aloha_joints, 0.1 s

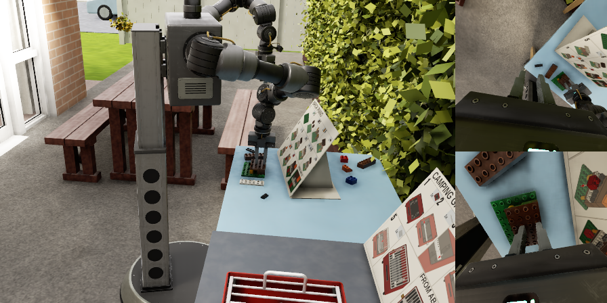R joints 76 -8 -119 101 -66 -19 -54, 330 11 48, 0 0 -100, 96 -28 0, 21. L joints 122 46 -120 135 -71 11 10, 393 300 319, 0 1 -100, 24 -97 -1, 25. Torso joints 789. Base. Camera -80 -1591 804, 15 90 -40, 99 -15 3
[2.127, 0.796, -2.086, 2.359, -1.241, 0.200, 0.168, 0.22, 1.326, -0.142, -2.083, 1.769, -1.148, -0.328, -0.951, 0.19, 0.789, 0.000, 0.000, 0.000]

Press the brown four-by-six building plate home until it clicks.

[2.133, 0.795, -2.084, 2.358, -1.243, 0.207, 0.168, 0.22, 1.323, -0.143, -2.087, 1.772, -1.149, -0.333, -0.945, 0.20, 0.788, 0.000, 0.000, 0.001]
